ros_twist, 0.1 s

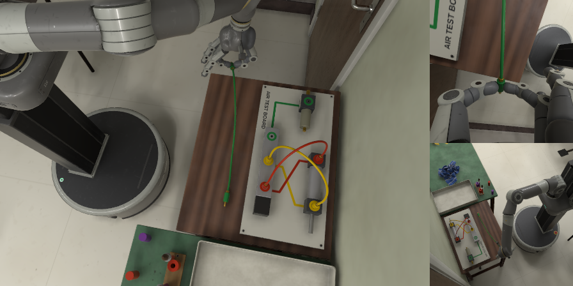R 599 273 82, -8 -18 -98, -96 -26 13, 8, tips 0 -18 158, 30 94 176, 0 14 160, -30 94 177. Camera 714 -340 1008, -11 33 -94, 97 23 -3

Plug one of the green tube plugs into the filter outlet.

twist: {linear: {x: -0.043, y: 0.008, z: 0.022}, angular: {x: -0.47, y: -0.23, z: 0.54}}
gripper: {position: 0.000}
thumb: {thumb_x: 0.000, thumb_y: 0.000, thumb_z: 0.010}
index: {index_x: 0.000, index_y: 0.000, index_z: 0.000}
middle: {middle_x: 0.000, middle_y: 0.000, middle_z: 0.000}
ring: {ring_x: 0.000, ring_y: 0.000, ring_z: 0.000}
